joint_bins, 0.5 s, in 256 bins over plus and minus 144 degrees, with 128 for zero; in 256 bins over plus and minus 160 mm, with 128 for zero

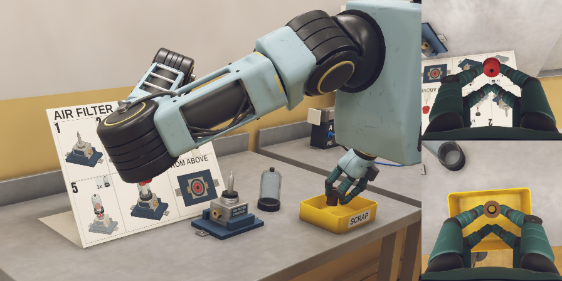R joints 56 72 -99 127 -151 56 -16, 391 -255 61, 41 1 -91, 3 -100 0, 19, tips 18 -17 131, 19 18 131, -19 6 127, -19 -6 127. L joints 33 56 -40 120 -132 88 133, 485 251 187, 37 2 -93, 5 100 4, 20, tips 19 18 131, 19 -19 131, -19 -6 127, -19 5 127. Torso joints 831. Base. Camera -535 913 585, 75 -61 -27, -62 -78 6

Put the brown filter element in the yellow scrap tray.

126 126 128 126 126 127 129 10 128 128 128 128 128 128 128 128 128 128 128 128 128 128 128 128 128 128 128 13 128 128 128 128 128 128 128 128 128 128 128 128 128 128 128 128
